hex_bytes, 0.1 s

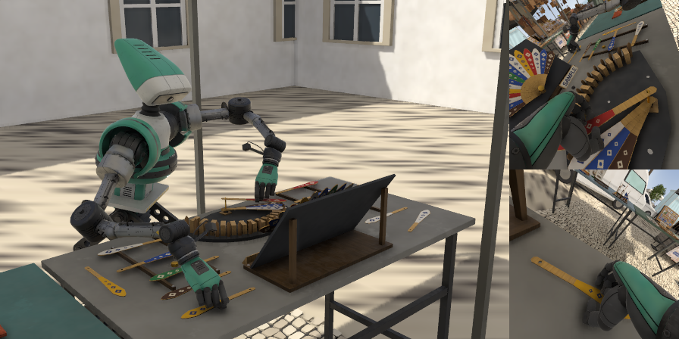R -114 762 1346, 12 99 8, 65 -2 -76, 17, tips 17 24 106, 17 69 107, 6 43 74, -10 40 66, -21 39 59. L 5 694 1965, -15 99 1, 18 2 98, 8, tips 18 -30 106, 18 -63 108, 6 -43 69, -10 -41 61, -21 -40 55. Base. Camera 757, 0 28 96, 100 1 0

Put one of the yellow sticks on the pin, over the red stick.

800800800800800800D178018108088007F48078008008008008008008008008007FC804822800800800F32800800800800800800800800800800800800800800800800800800
